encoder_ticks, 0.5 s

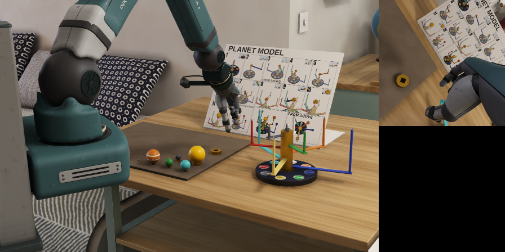R joints -29 37 109 -4 -16, 560 286 929, 11 -13 -99, 75 67 -1, 31, tips 15 15 124, 15 79 125, 6 43 74. Torso joints 677. Base. Camera -169 -1032 1372, 40 87 -29, 91 -42 -3
1716,2466,3292,2005,1869,31,15,15,124,15,79,125,6,43,74,677,0,0,2048

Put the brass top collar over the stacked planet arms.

1662,2559,3248,1966,2046,31,15,15,124,15,79,125,6,43,74,677,0,0,2048
